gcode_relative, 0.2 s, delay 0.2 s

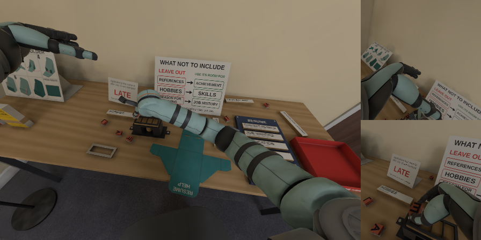R 581 97 935, 12 58 -81, 94 -33 -10, 14, tips 13 21 104, 13 56 105, 5 38 53. L 440 120 1257, 54 -76 -36, -82 -57 -4, 81, tips 13 10 103, 18 -89 104, 3 -89 105. Base. Camera 154 -15 1343, 64 -15 -75, -19 -98 3

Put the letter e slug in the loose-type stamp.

T1 G91 G1 X0.3 Y-2.6 Z-7.3 A0.3 B-0.3 C-0.3 S0.0
